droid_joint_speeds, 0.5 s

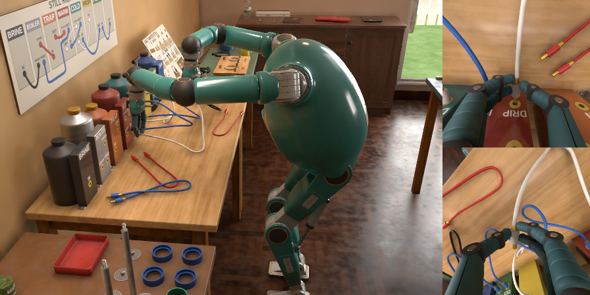R joints 110 52 -69 109 94 -94 27, 457 -73 147, 4 -2 -100, 58 81 0, 7, tips 0 -16 145, 12 8 146, -12 10 146. L joints 107 38 -74 60 86 -86 -45, 643 99 71, 6 0 -100, 1 100 0, 7, tips 0 13 145, 12 -10 146, -12 -13 146. Torso joints 404. Base. Camera 87 1662 821, 13 -88 -45, -99 -13 -2

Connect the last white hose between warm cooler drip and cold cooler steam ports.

[0.00, 0.00, 0.00, -0.01, 0.00, 0.00, -0.01, 1.00, 0.000, 0.000, 0.000, 0.000, 0.000, 0.000, 0.000, 0.000, 0.000, 0.02, -0.08, 0.00, -0.19, 0.00, 0.00, -0.11, 1.00, 0.000, 0.000, 0.000, 0.000, 0.000, 0.000, 0.000, 0.000, 0.000, 0.000, -0.001, 0.000, 0.000]
